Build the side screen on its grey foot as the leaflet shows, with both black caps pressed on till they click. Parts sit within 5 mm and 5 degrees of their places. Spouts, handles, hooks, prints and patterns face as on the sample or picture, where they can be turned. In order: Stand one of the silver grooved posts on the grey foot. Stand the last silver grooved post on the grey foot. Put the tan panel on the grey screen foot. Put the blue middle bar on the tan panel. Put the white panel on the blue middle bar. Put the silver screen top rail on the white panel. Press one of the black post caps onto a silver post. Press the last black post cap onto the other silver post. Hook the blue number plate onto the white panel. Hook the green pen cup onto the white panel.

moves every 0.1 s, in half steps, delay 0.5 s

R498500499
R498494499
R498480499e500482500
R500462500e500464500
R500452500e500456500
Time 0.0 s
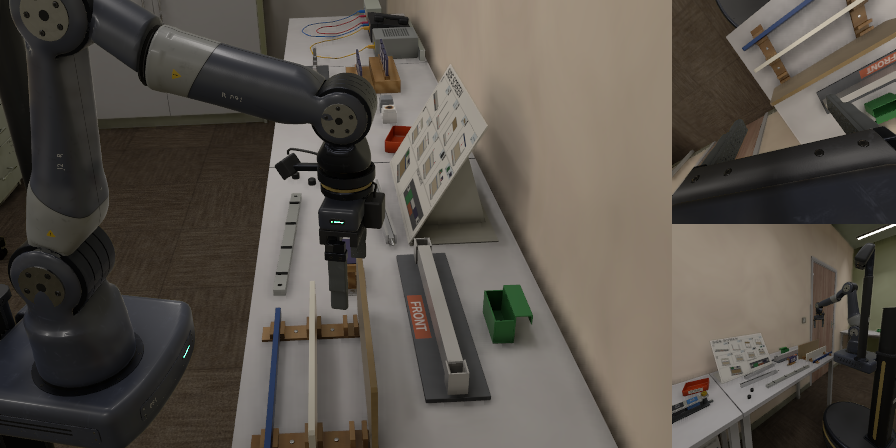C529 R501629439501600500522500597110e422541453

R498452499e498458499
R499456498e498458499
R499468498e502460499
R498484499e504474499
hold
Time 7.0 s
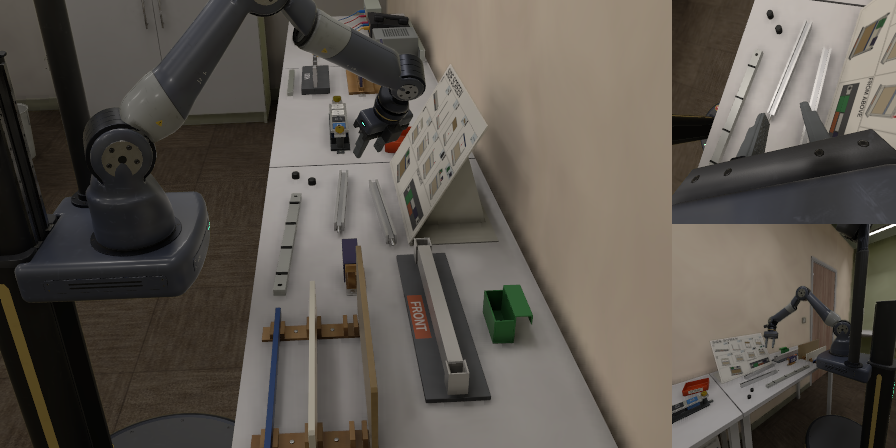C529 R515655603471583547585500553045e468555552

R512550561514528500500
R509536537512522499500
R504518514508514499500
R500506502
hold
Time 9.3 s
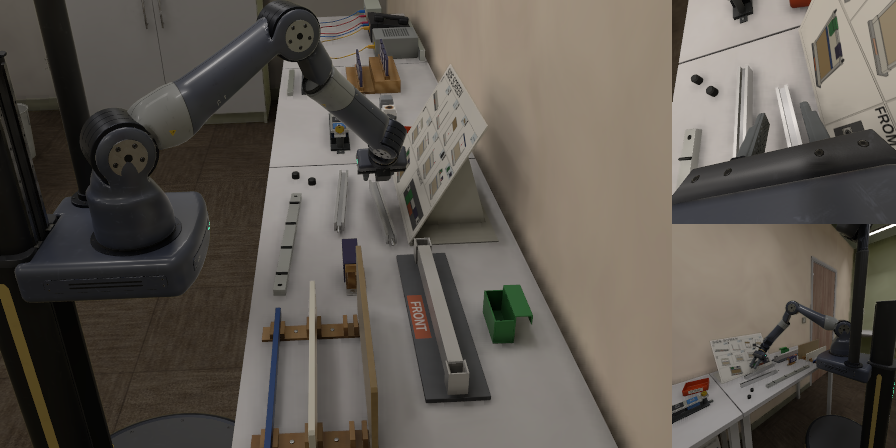C529 R521687636495571570600499508045e477579569

R498500498
R498498498
R498498498498500500460
R500498498500500500460
R500496498500500500462
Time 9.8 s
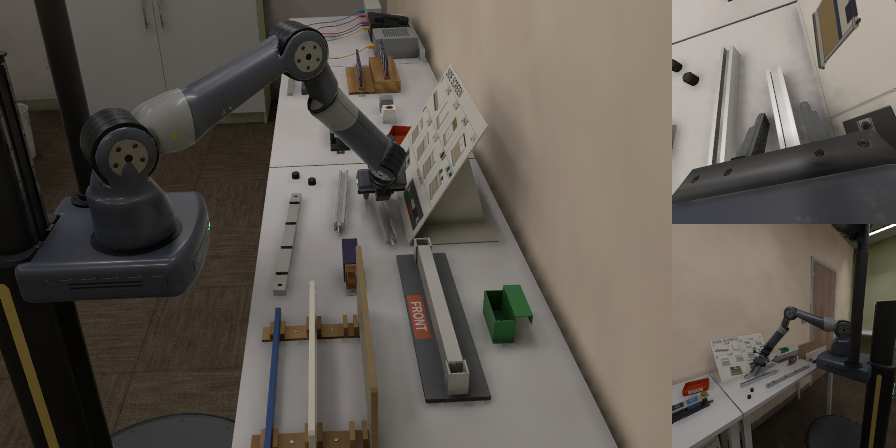C529 R521699636495571570600499508045e480589571

R498498498
hold
hold
hold
hold
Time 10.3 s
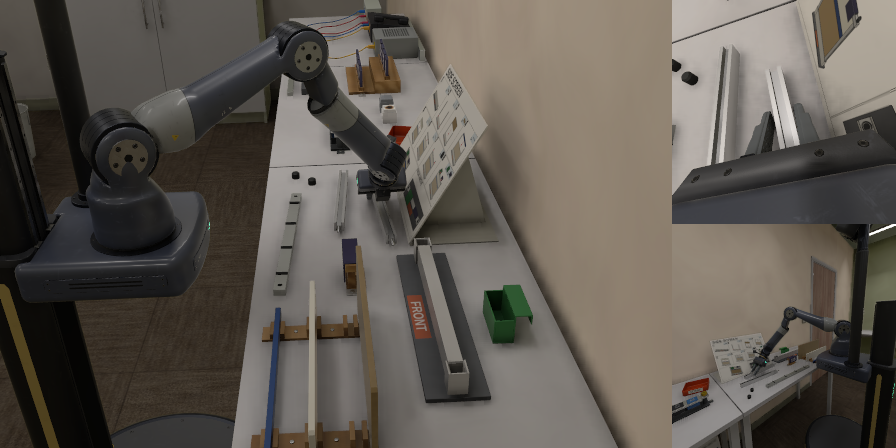C529 R521699636495571570600499508025e480589571

R500480498
R500462496
R500456482498500498500
R499460462492500499500
R502464431486500500500
R503466407482500498500
R505468391480500498500
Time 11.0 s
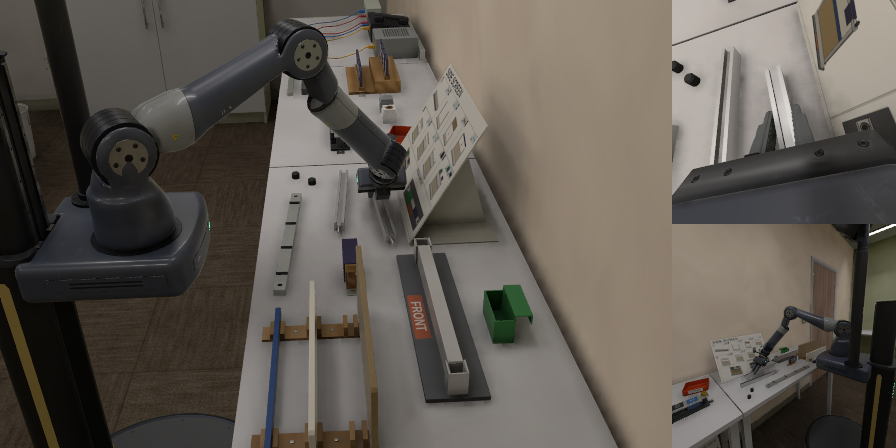C529 R521696636495571570600499508023e480588571

R504472387476500499500
R504474385474500499500
R504474383473500497500
R506474382473500497500
R506476384471500497500
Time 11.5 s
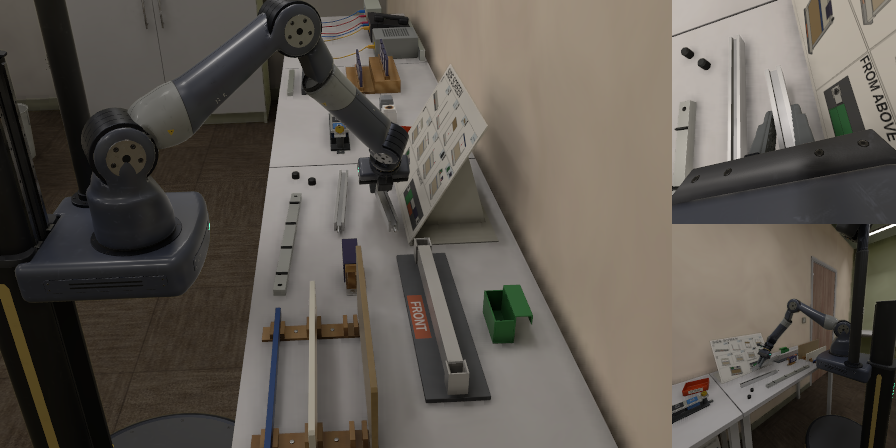C529 R522687620496578563600499508023e478575563

R507476380469502498500
R507474380468502498500
R507472380466500498500
R508472382464500498500
R510472384461500497500
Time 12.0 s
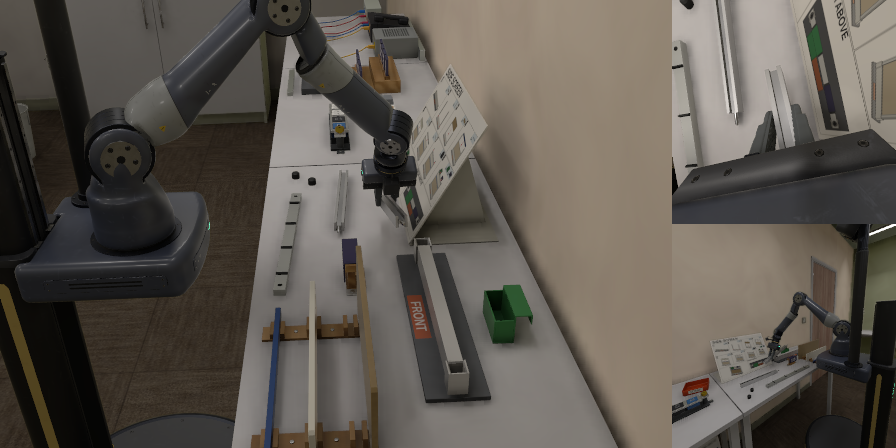C529 R524680589498590544600499508023e475563550

R512472388459500497500
R513472392459500497500
R513472394459502497500
R514472398459502497500
R514474400459500497500
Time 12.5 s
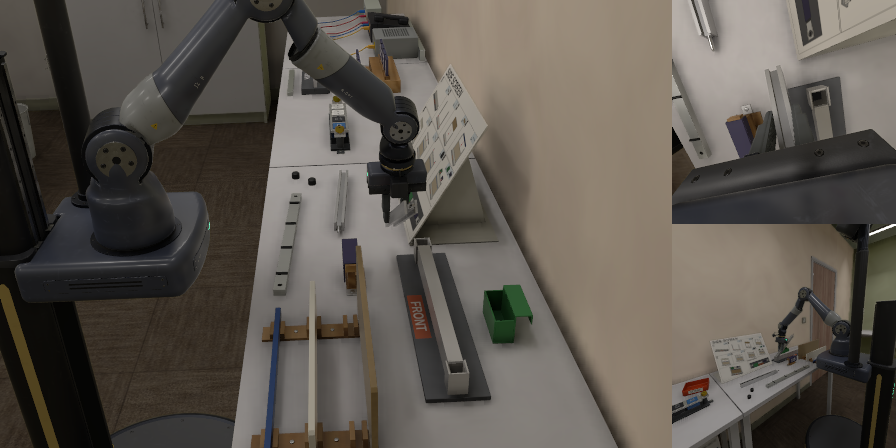C529 R526674558499599515600499507023e470554540

R516476397457500497500
R517478395459500497500
R521480389461502497500
R522484384463502496500
R522492382468500498500
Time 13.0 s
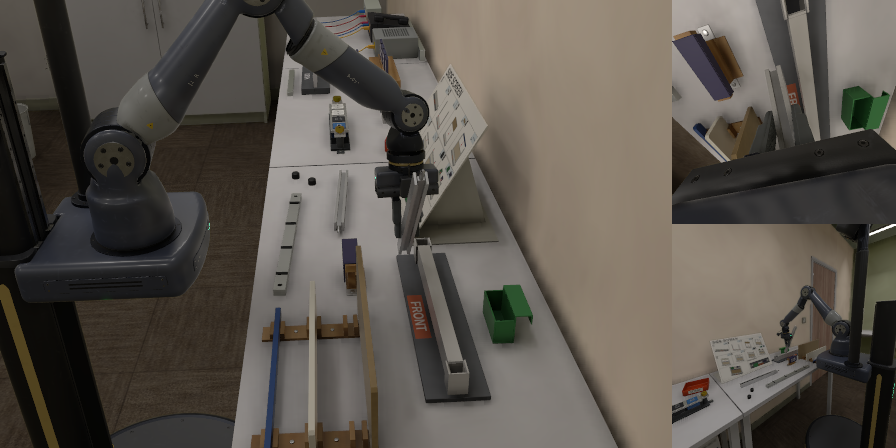C529 R530667530502598480600499506023e468551536

R522498384474500499500
R522504384478502499500
R522508386480502498500
R521512393482502498500
R520516401484502498500
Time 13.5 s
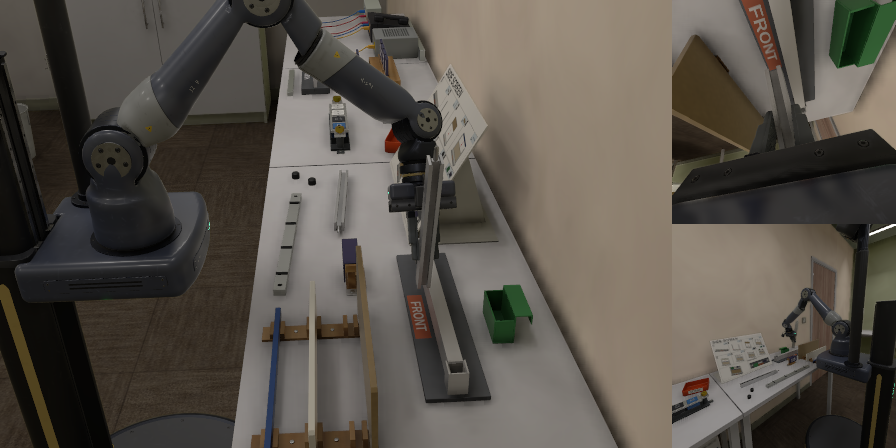C529 R535663501504585448600499506023e471554531

R513520428488502497500
R509520455490500499500
R504512479
hold
R498498500
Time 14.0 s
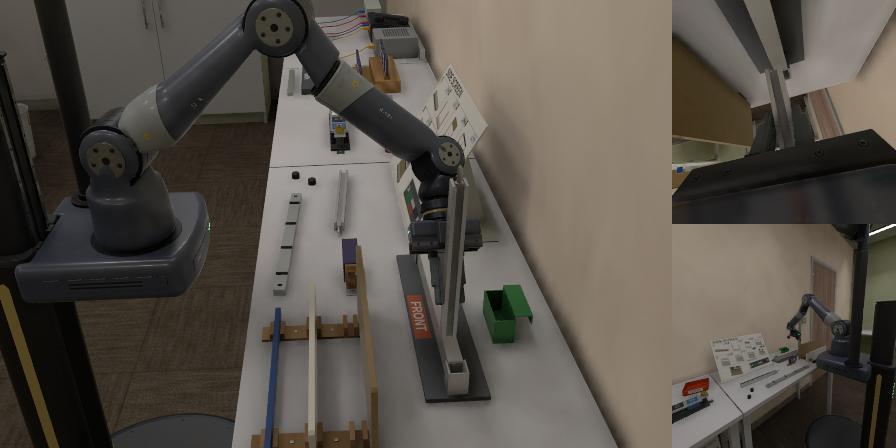C529 R541665471503575433600500504023e477563520

hold
hold
hold
R498498502
hold
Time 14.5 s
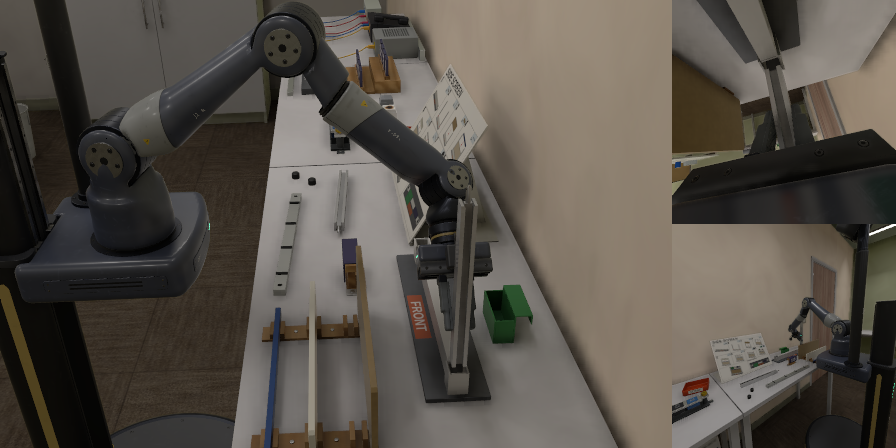C529 R543669462503571429600499503023e481569515

R500498502
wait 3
R496504499498502500500
R494514499
R496518500
R498516500
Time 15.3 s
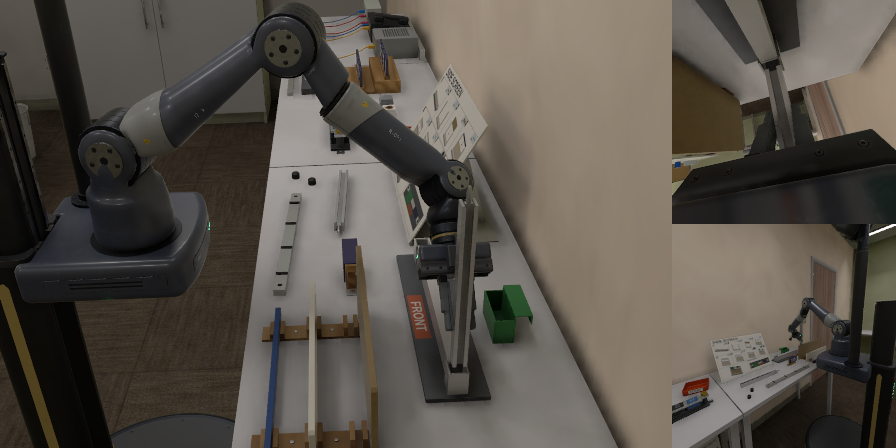C529 R543669462503571429600500503023e481569515

R498520500
R498526498
R498530500
R496532500
R496528500
R498518500
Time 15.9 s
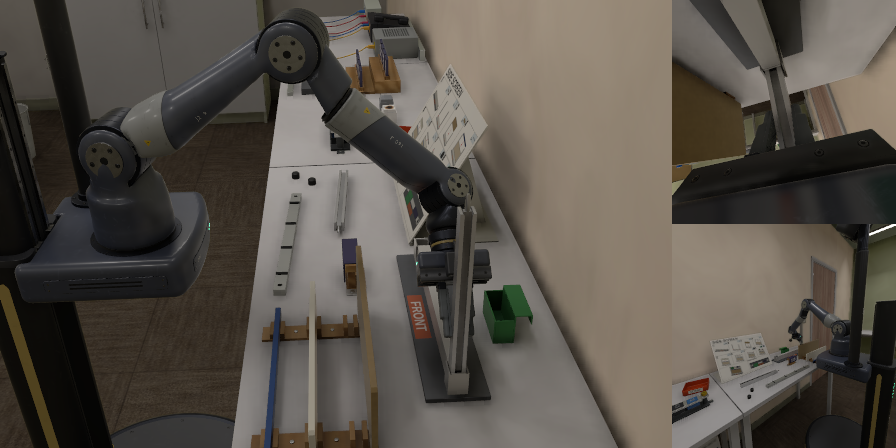C529 R543673462502570429600500503023e483572515

R498508500
hold
hold
R498498500
hold
